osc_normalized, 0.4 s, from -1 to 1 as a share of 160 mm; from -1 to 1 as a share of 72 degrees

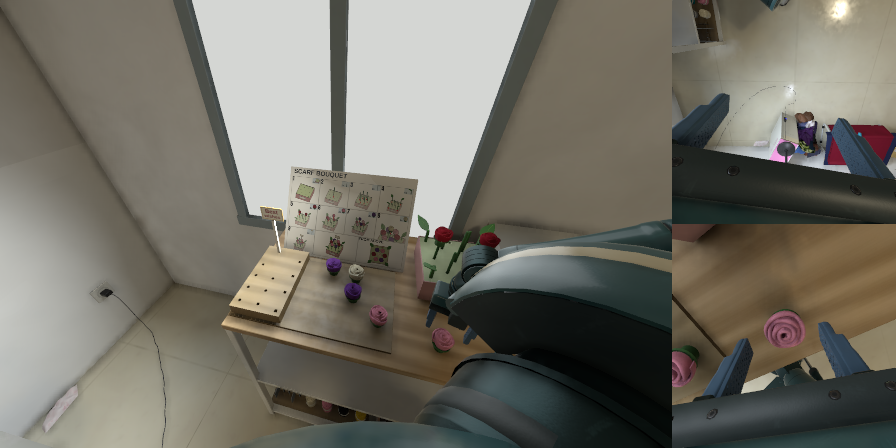R 184 -426 77, 0 -1 -100, -90 -43 0, 71. L 268 337 359, 0 -1 -100, -48 88 -1, 110. Base. Head -36 37. Camera 100 -50 596, 65 -46 -60, -58 -81 0

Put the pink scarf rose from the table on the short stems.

[-0.013, 0.031, -0.186, 0.000, 0.000, 0.000, -0.29, 0.000, 0.000, 0.000, 0.000, 0.000, 0.000, -1.00, 0.000, 0.000, 0.000, 0.000, 0.000]
